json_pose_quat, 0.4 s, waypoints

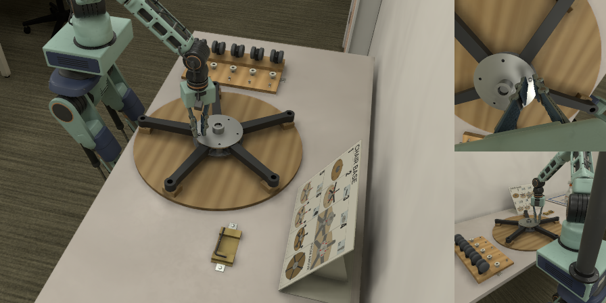R 484 -233 78, 0 0 -100, -83 -56 0, 16. Base. Camera 848 -1335 1116, -17 69 -70, 97 25 1
{"arm": {"position": [0.484, -0.233, 0.078], "rotation": [0.000, 0.883, -0.469, 0.000], "gripper": 0.016}, "base": [0.000, 0.000, 0.000]}

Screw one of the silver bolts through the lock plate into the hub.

{"arm": {"position": [0.484, -0.233, 0.079], "gripper": 0.000}}
